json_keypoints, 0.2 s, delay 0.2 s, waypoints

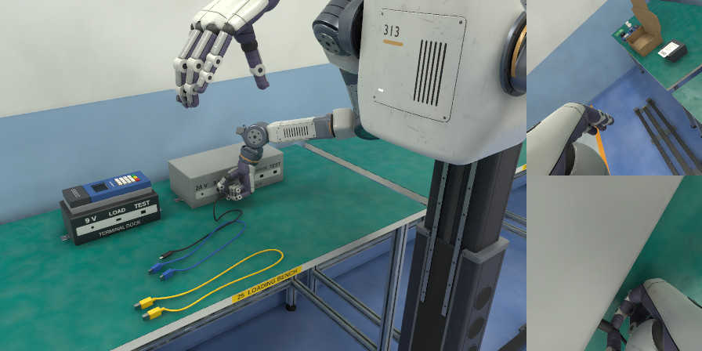R 162 -608 35, 83 -21 -52, -53 1 -85, 0, tips 17 37 106, 19 53 108, 7 45 62, -10 43 56, -22 42 51. L 449 -45 526, 0 0 -100, -100 0 0, 96, tips 15 12 123, 21 -106 124, 4 -106 125, -13 -107 122, -28 -104 102. Base. Camera 741 472 677, -51 -75 -43, -82 57 -1
{"right": {"points": [62.5, -583.7, 97.3, 167.3, -608.4, 43.4, 156.7, -608.2, 26.4], "thumb": [16.7, 37.1, 106.4], "index": [19.1, 53.1, 108.4], "middle": [6.8, 45.1, 62.4], "ring": [-9.7, 43.4, 55.6], "little": [-22.0, 41.7, 51.0]}, "left": {"points": [449.4, -44.9, 646.0, 391.4, -45.1, 526.0, 507.4, -45.0, 526.0], "thumb": [15.0, 12.0, 123.1], "index": [21.1, -105.6, 124.2], "middle": [4.0, -106.2, 125.3], "ring": [-12.6, -106.9, 121.5], "little": [-28.2, -104.4, 102.2]}, "base": [0.0, 0.0, 0.000]}

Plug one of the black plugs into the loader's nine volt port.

{"right": {"points": [61.0, -580.5, 97.6, 166.2, -603.5, 43.6, 155.3, -603.3, 26.1], "thumb": [19.6, 51.9, 97.0], "index": [22.0, 38.1, 97.9], "middle": [6.8, 45.1, 62.8], "ring": [-9.8, 42.8, 55.8], "little": [-21.4, 40.9, 51.6]}, "left": {"points": [449.0, -45.6, 646.0, 390.9, -45.7, 526.1, 506.9, -45.7, 526.0]}, "base": [-0.4, 0.0, 0.000]}
